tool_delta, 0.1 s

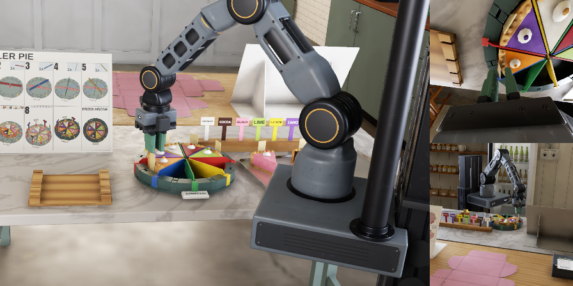R -112 620 1564, 0 100 0, 83 0 56, 16. Base. Camera 721, 3 36 93, 100 -8 0

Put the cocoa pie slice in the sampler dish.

R496530492500500513500 B500500500
